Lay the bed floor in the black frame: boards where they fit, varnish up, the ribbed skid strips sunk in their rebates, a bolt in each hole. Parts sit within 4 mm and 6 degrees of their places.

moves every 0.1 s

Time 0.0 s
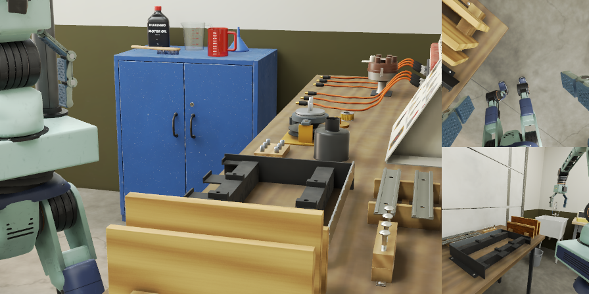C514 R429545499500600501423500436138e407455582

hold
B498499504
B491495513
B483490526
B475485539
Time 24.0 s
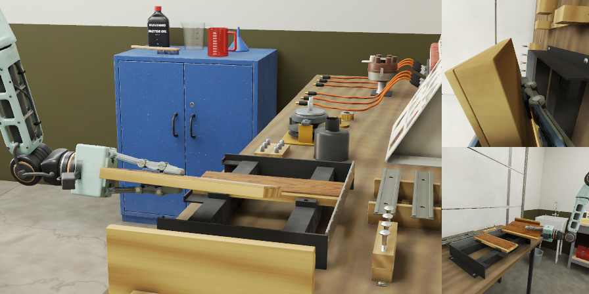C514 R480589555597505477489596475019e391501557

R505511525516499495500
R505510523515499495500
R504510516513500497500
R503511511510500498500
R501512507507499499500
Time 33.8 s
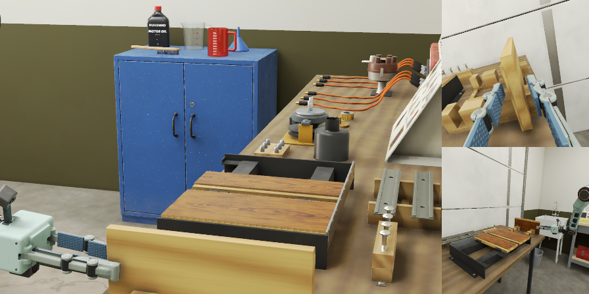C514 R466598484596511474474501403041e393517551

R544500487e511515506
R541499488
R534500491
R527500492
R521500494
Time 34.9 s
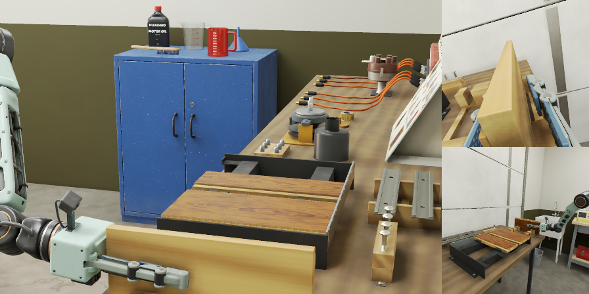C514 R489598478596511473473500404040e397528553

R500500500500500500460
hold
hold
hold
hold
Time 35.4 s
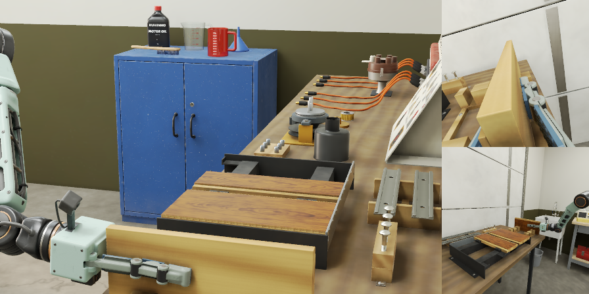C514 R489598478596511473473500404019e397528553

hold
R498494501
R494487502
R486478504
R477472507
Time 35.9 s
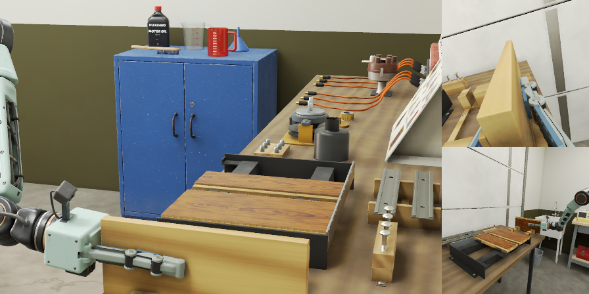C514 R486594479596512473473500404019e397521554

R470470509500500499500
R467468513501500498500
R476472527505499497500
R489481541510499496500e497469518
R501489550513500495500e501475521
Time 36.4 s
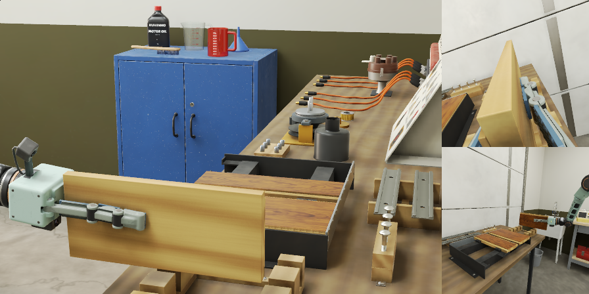C514 R472581491596512474473509404019e393501560

R507494553514500494500e501480519
R509496553515499494500e501484517
R510498552515499494500
R510499553515499495500
R509501553515499495500
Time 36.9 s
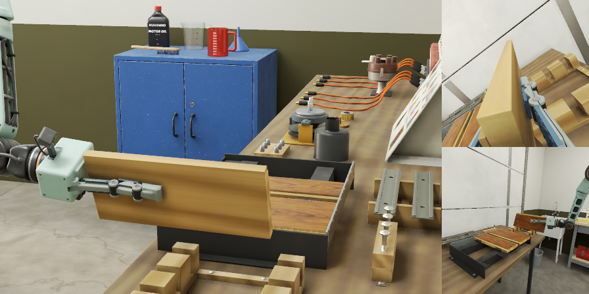C514 R476579519596511476473538411019e393492570

R509501552515499495500
R510503552515500495500
R511503552514499495500
R510504551514499494500
R510504551515499495500e509503513
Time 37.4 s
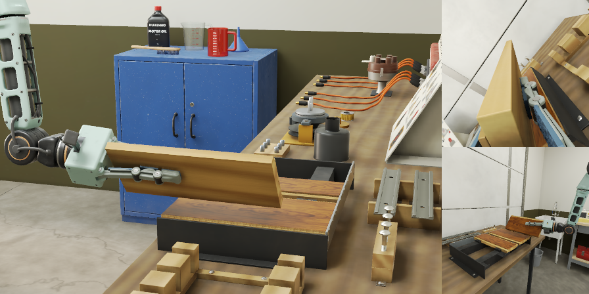C514 R481581548597509478477563426019e395489577

R510505551515499496500
R511505552515499495500
R511506550515499495500
R512507551515499495500
R512507552514499495500
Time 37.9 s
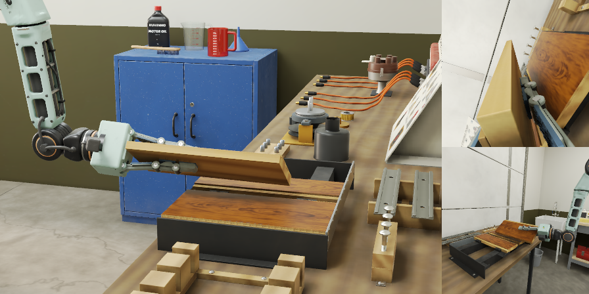C514 R487585576598508481483583447019e401493584

R512507552515499495500
R513507551515499495500
R513507551515499496500
R513508551515499496500
R512508549514499496500
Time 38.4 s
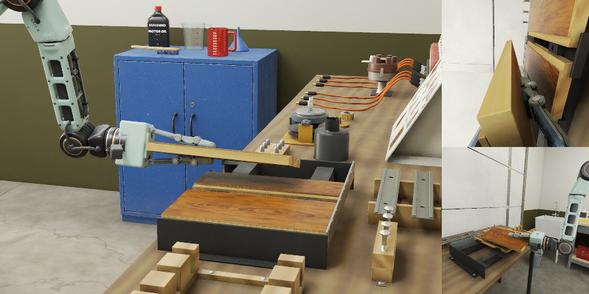C514 R493590605598507482489596473019e409502592

R513508550514499495500
R512507547514499496500
R511508542512499497500
R508508534509499498500
R506510525505499499500
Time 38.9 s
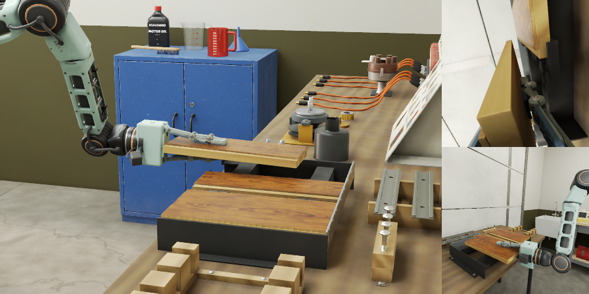C514 R499595629598506484493600496019e415513600

R504511514501499501500
R502513506498500502500
R500513502497500503500
R499512501497501503515
R499506500498501502500
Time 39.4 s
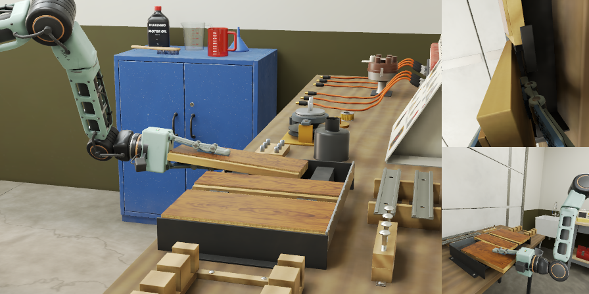C514 R500602633598510483489599494022e417518603

hold
hold
hold
hold
hold
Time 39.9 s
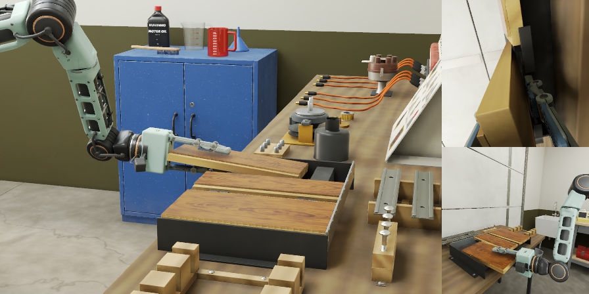C514 R500602633598511483488599493034e417518604

hold
hold
hold
R494499503
R486499506500502500500
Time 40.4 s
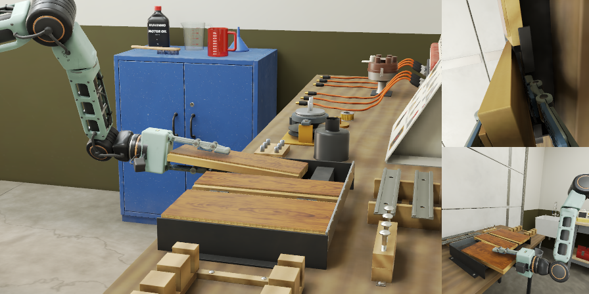C514 R499602633598511483488599493034e417518604

R476498511499503499500
R470497513499504499500
R466497515500505499500
R468497514500505500500
R474498511499504500500
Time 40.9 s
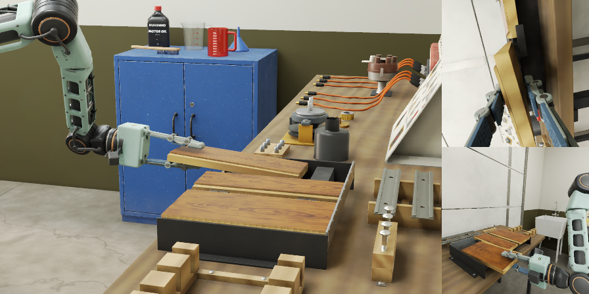C514 R483601640596510476488599494034e417519610

R482499508499503499500
R492500504
hold
hold
R500500500500500500466
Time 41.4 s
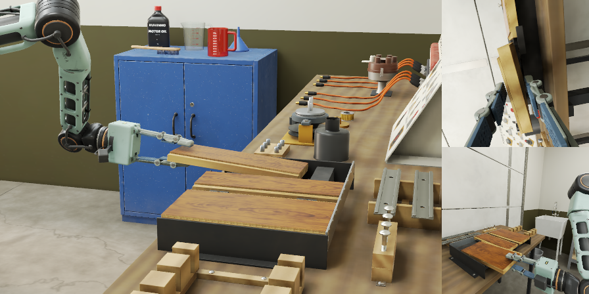C514 R478600642596509473489599493034e417520613

hold
hold
hold
hold
hold
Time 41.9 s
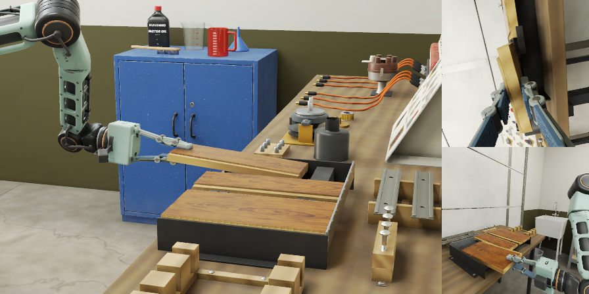C514 R478600642596509473489599493019e417520613

hold
hold
R501499500500500498500
R503498499498500496500
R507497499497499493500
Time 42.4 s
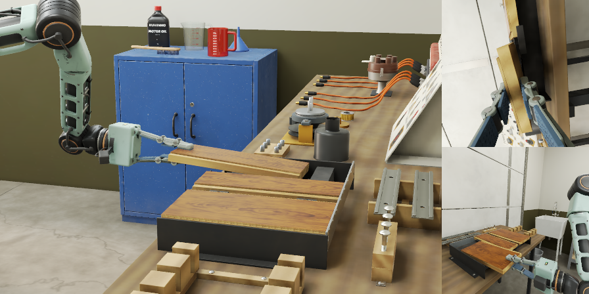C514 R479601642596506473491599492019e418521614

R512495497496499490500
R524496493497500492500
R535498490498500496500
R537499488
R533500490500500498500
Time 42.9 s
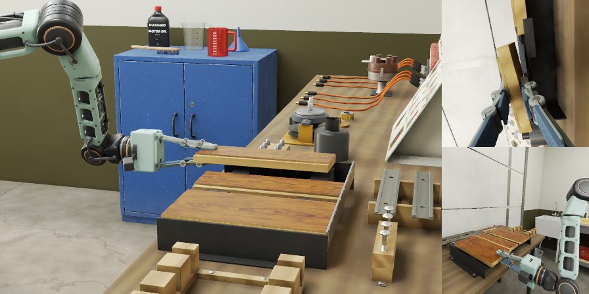C514 R495600637597499474498599489019e418524613

R524502494500500499500
R517503495500500499500
R510503498500500499500
R506501501500499499500
R504499503
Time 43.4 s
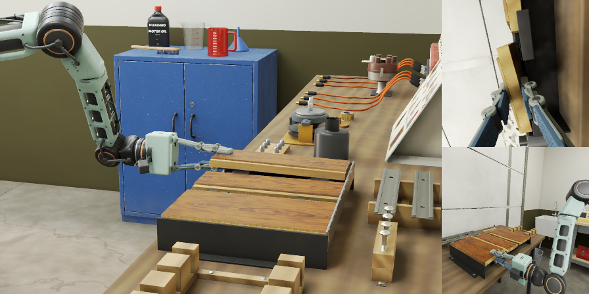C514 R502602636597501474496599490019e419525612

R503499503499499498500
R503501503499499497500
R502503502501498497500
R501503501503498497500
R501504501504498497500
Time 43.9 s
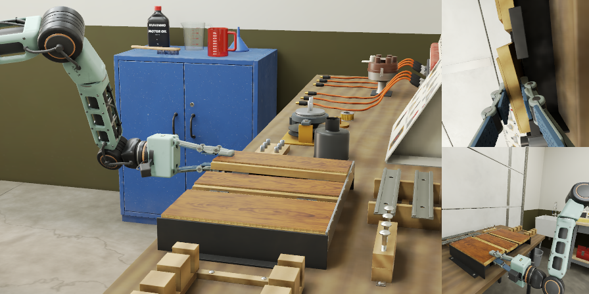C514 R503604637597500474498600493019e419528613

R501505501506498497500
R500505501506499498500
R499503501504499499500
R498502501501500500513
hold
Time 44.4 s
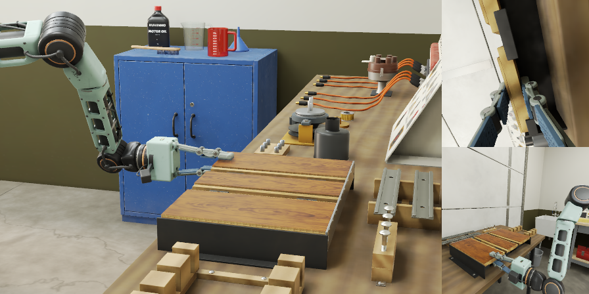C514 R503606637597500474500600500026e419530612

hold
hold
R500501499
hold
hold
hold
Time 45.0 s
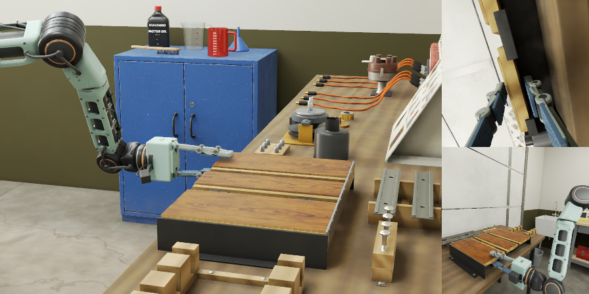C514 R503606637597500474500600500032e419530612

R491499503
R480498505500500501521
R468496508501499502500
R462494506503497504500
R470490496506493509500
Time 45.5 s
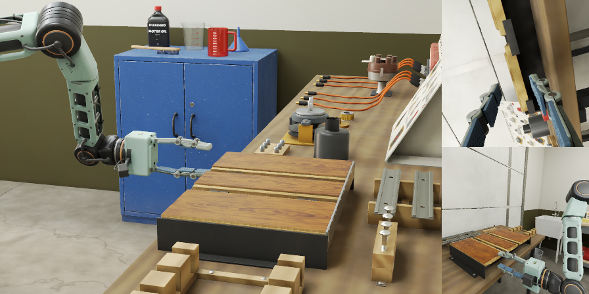C514 R488604640597506478494600503054e419525611

R483486486509489514500
R488484479511487517500
R488484476511487519500
R489483473508486520500
R489483470506486520500
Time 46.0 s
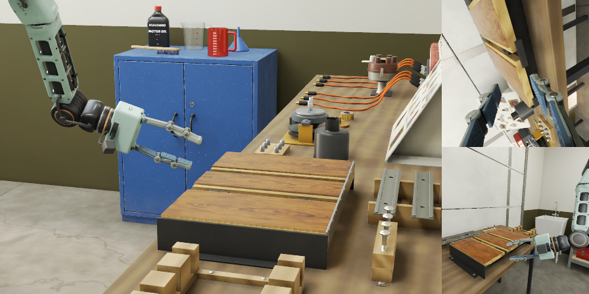C514 R481595627591540505459590514053e402493586

R491486468503488522500
R494489468501491523500
R497491469500494524500
R497494470499496525500
R499496473499499525500
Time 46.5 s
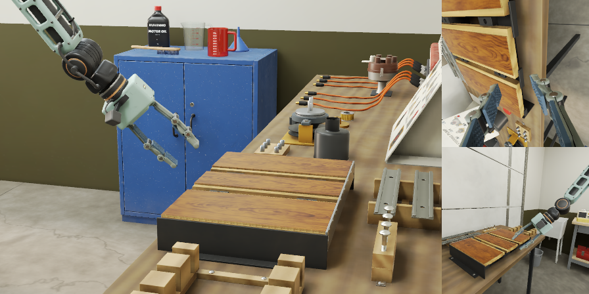C514 R479590610564575516423564508053e379471581

R501497477500502525500
R503497479500504525500e515500535
R503498478499505525500
R502501477497507525500
R503502480496508524500
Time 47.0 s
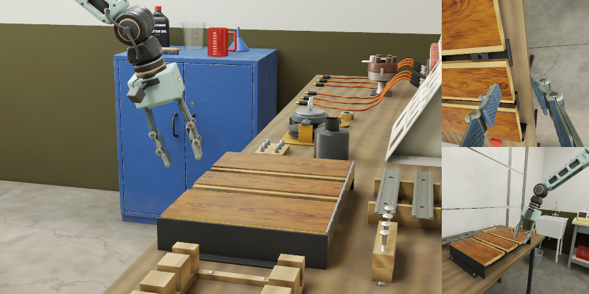C514 R481588598525596510404523515053e387473596

R503502482495509521500
R503503484495509518500
R503502488495507514500
R502502493496504509500
R501501496498502504500
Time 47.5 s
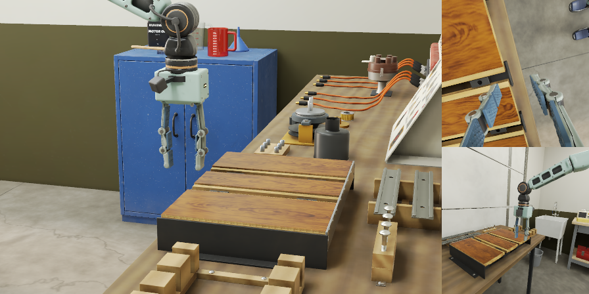C514 R483589591499600500403499526053e401487601

hold
R500500500
hold
hold
hold
B502501500
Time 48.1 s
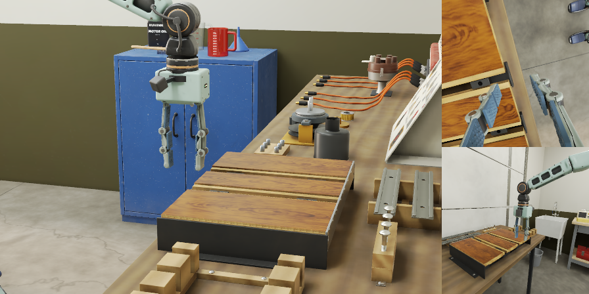C514 R483589591499600500404499526053e402488601

B508503500
B517506499
B526510499
B534514499
B541517499
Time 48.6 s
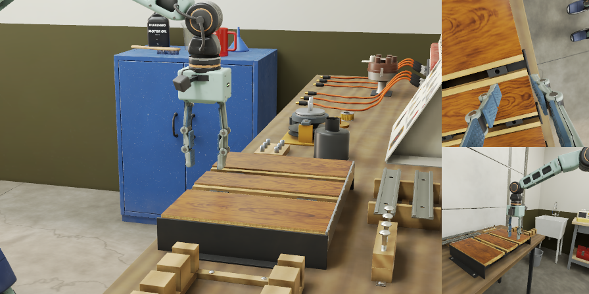C514 R496589592499600500404499527053e413488602

B547518498
B552520498
B557522498
B560524499
B562525499
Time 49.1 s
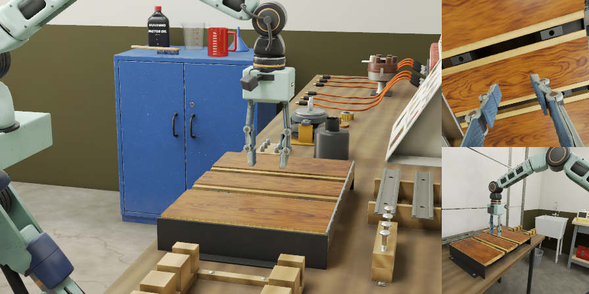C514 R529589594499600500404499527053e445488605

B562525498
B563525498
B562524498
B560523498
B555521498
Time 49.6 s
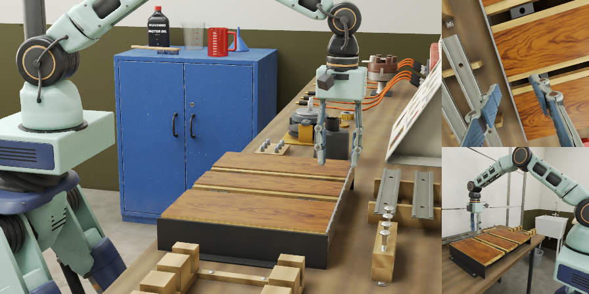C514 R566589597499600500404499528053e481488609

B549519498
B543517499
B536515499
B529512499
B521508499
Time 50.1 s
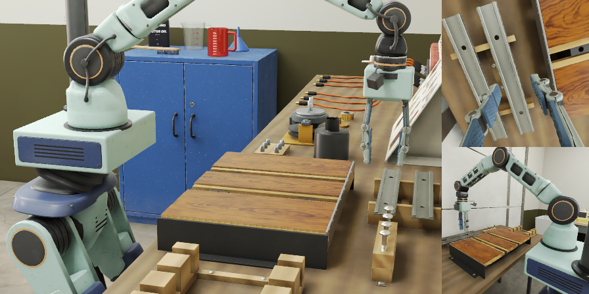C514 R588589598499600500404499528053e505488611

B513505500
hold
hold
hold
hold
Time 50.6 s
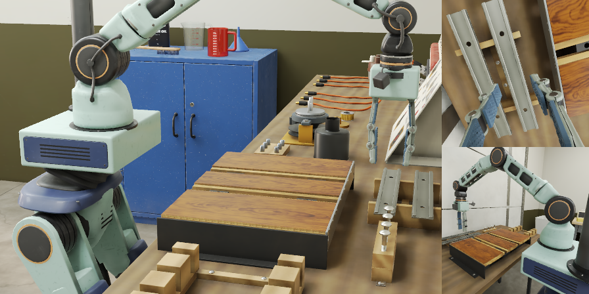C514 R590589599499600500404499528053e509488611

hold
hold
R501506501500500500496
R501512503500499500500
R502519505
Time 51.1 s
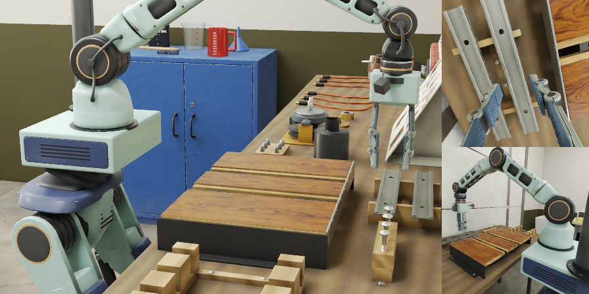C514 R590593599499600500404499528049e510489611

R502522506500499500500
R502521504
R502517502
R500514501
R500511501
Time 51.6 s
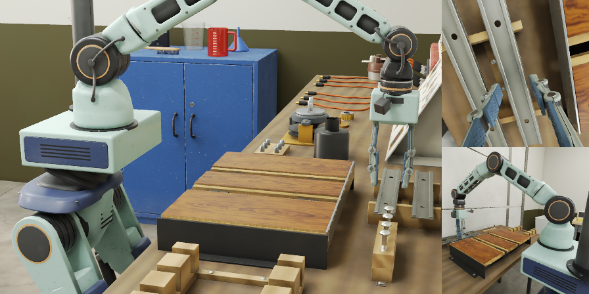C514 R591602601499600500404499527049e513493612

R500506500
hold
hold
R500500500500499500460
R500500500500499500460
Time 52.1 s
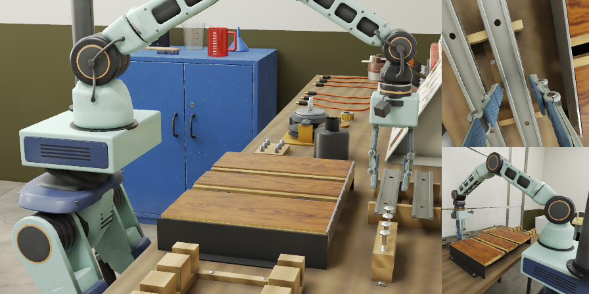C514 R591603601499600500403499526046e513494612

R500500500500500500460
R500500500500500500460
hold
hold
hold
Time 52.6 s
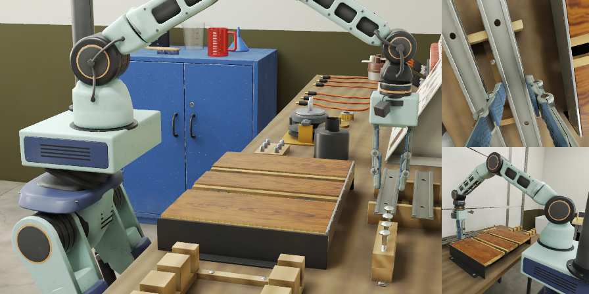C514 R591603601499600500403499526036e513494612

hold
R500492500
R499482500
R495470502500496500500
R488465504500491500500
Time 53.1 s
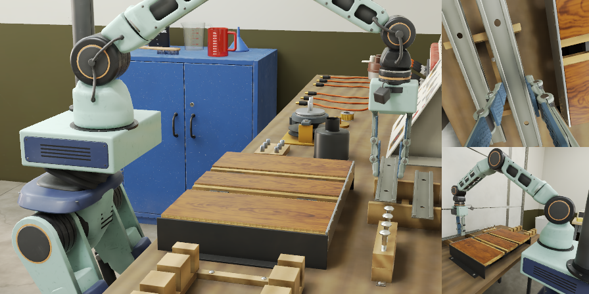C514 R589595602499600500402499522036e511490612

R480476507500484500500
R473492510500479500500
R470499511500477500500
R470499511500476501500
R470499511500476501500
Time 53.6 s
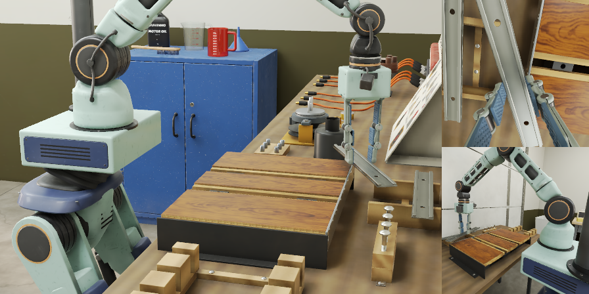C514 R574590607500600500402500480036e499477612

R470500511500476501500
R470500510500477501500
R470500510500477501500
R470499511500477500500
R470499511500476500500
